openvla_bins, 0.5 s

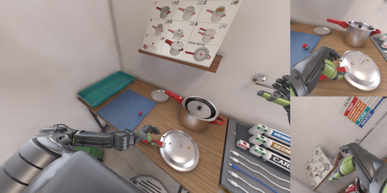R 374 -28 278, -46 -72 53, 89 -38 25, 96, tips 15 -12 123, 21 106 124, 4 106 125, -13 107 122, -28 104 102. L 68 238 554, 68 63 37, -24 67 -70, 52, tips 15 -13 125, 21 -80 126, 4 -80 126, -13 -81 121, -27 -83 109. Base. Head 26 44. Camera 646, 0 -72 -69

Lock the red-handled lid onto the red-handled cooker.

128 128 128 128 128 128 255 128 128 128 128 128 128 128 128 128 128 128 128 128 128 128 129 152 145 128 128 128 83 129 110 125 128 137 127 128 134 127 128 131 128 128 131 128 128 128 128 128 128
